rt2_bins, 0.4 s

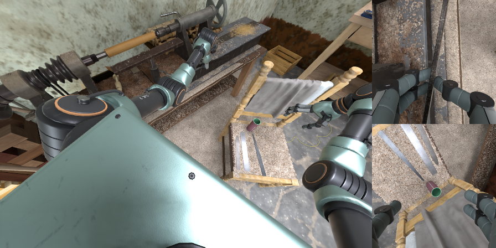R 674 -199 852, 5 30 -95, -4 95 29, 91, tips 0 -57 146, 12 52 147, -12 52 147. L 741 389 848, 38 24 -89, -31 -87 -37, 0, tips 0 7 141, 12 -9 145, -12 -11 145. Camera 108 40 1368, 38 29 -88, 60 -80 0

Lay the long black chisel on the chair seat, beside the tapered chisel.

0 96 155 122 184 119 128 128 128 136 128 128 117 128 128 117 128 102 72 132 75 138 131 255 128 128 128 128 128 128 128 128 128
